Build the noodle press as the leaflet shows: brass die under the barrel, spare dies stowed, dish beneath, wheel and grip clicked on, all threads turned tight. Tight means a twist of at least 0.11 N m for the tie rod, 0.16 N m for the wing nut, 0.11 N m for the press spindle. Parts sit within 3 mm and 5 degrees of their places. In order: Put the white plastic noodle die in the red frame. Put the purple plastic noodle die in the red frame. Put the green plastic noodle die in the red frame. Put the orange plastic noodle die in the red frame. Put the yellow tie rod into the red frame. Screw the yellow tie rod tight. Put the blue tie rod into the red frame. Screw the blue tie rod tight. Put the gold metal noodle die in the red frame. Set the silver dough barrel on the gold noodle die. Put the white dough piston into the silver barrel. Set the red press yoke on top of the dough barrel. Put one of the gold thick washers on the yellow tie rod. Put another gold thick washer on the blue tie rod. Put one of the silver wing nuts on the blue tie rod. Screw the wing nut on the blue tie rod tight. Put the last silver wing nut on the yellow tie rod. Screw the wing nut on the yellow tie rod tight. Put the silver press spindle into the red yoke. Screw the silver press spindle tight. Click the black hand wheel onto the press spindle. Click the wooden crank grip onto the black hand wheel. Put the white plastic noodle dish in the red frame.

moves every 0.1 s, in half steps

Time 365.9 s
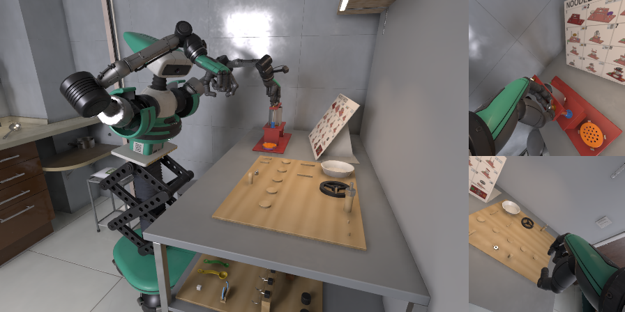C520 R490529465505600498595495470017t517524606i517570608m506543574r490540566l479539559e401521431 L551553593499600500438499422015t515469624i524438626m506441625r490460566l478461559e483510640

L498500499498616499500t501487497i499509498m500503498r500500497l501500498
L498498499500616500500t502483495i498512497m500505497e465578585
L497498500500618500500r500500497l501500497
L499500502500618500500t502488496r500500497
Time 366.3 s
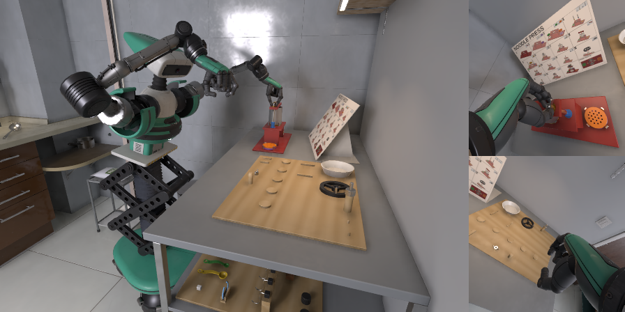C520 R490529465505600498595495470017t517524606i517570608m506543574r490540566l479539559e401522431 L550553593499600500400499494008t514465623i524441626m506443624r490460563l479461557e476525657

L499500502500618500500t502490497i499508497m500503499r500500497l500500498
L497500500500618500500t502488496m499504498r500500497l500500498
L499500502499618502500t503486496i499509497r500500497l500500498
L499500502499618502500t503486495i498510497m500505498l500499498
